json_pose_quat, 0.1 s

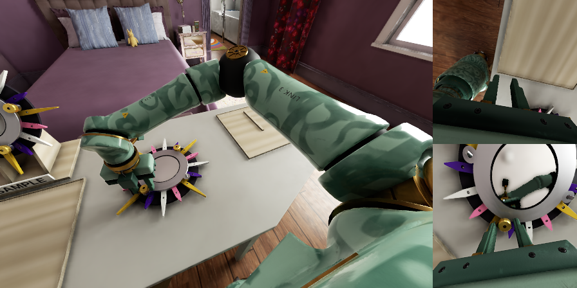R 519 -11 50, 1 0 -100, -43 -90 0, 35. L 414 277 163, -1 0 -100, 96 -27 -1, 24. Base. Head -37 46. Camera 210 -48 469, 55 -42 -72, -60 -80 0
{"right": {"position": [0.519, -0.011, 0.050], "rotation": [0.001, -0.976, 0.218, -0.003], "gripper": 0.035}, "left": {"position": [0.414, 0.277, 0.163], "rotation": [0.004, -0.796, -0.605, 0.005], "gripper": 0.024}, "base": [0.000, 0.000, 0.000], "head": [-0.645, 0.804]}

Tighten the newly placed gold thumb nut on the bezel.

{"right": {"position": [0.519, -0.011, 0.049], "rotation": [-0.003, -0.999, -0.038, 0.000]}, "left": {"position": [0.414, 0.276, 0.163]}}
